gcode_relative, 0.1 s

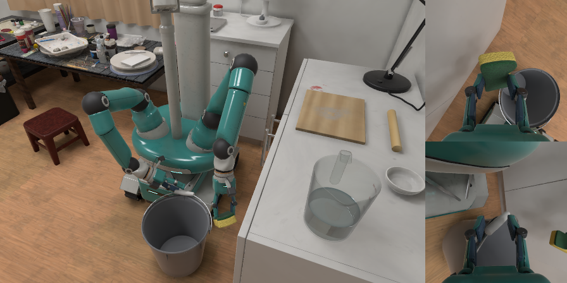R 296 121 291, -29 77 -57, 9 62 78, 46. L 445 386 430, 36 17 -92, 52 -85 5, 46. Camera 1038 575 1254, -72 -29 -63, -37 93 0

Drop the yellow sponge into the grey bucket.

T1 G91 G1 X-2.0 Y-1.3 Z-8.7 A1.0 B-2.3 C2.4 S46.2
T2 G91 G1 X0.0 Y0.0 Z0.0 A0.0 B0.0 C0.0 S45.5
